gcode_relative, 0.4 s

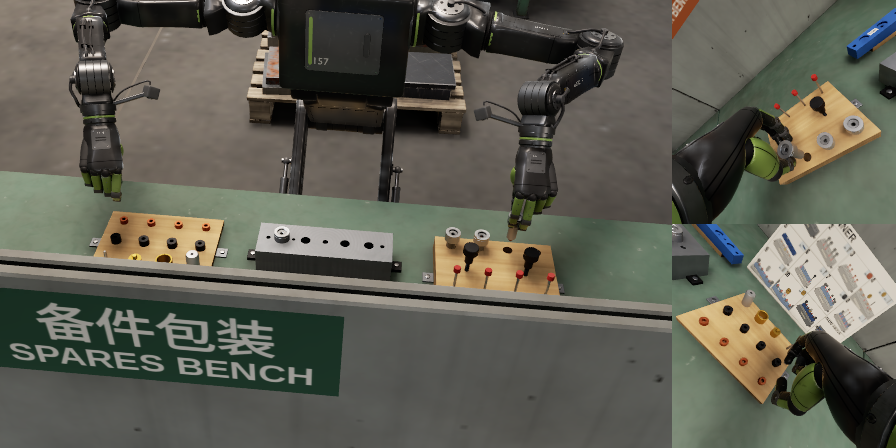R 453 -408 892, 0 0 -100, 96 27 0, 12, tips 17 28 106, 18 66 108, 6 43 74, -10 40 66, -22 39 60. L 458 362 923, 0 0 -100, -100 -1 0, 22, tips 14 -27 124, 24 -63 125, 7 -65 125, -9 -41 58, -21 -40 53. Base. Camera 1545 74 1869, -73 -3 -68, -8 100 4

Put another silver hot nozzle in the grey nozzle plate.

T1 G91 G1 X-0.2 Y0.4 Z0.3
T2 G91 G1 X6.1 Y-50.8 Z41.6 A0.0 B0.0 C0.0 S7.2
T2 M100 (ring) -0.9 -1.1 -1.1
T2 M100 (little) -0.3 -0.7 -1.5
